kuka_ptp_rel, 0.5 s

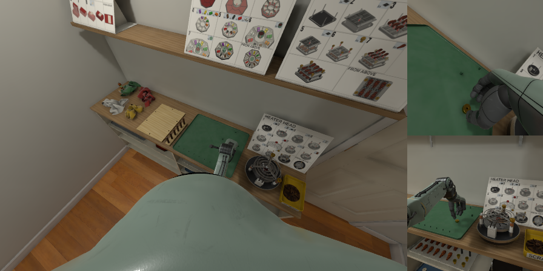R joints 25 1 96 -8 -61 12, 544 -220 923, 0 0 -100, 81 -58 0, 32, tips 19 31 148, 31 82 150, 8 81 149, -14 48 80. Torso joints 839. Base. Camera 101 -7 1807, 56 -5 -83, -10 -100 0

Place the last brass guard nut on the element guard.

PTP_REL {A1 -0.06, A2 0.06, A3 -1.81, A4 -0.26, A5 1.68, A6 0.14}
GRIP(31.4)
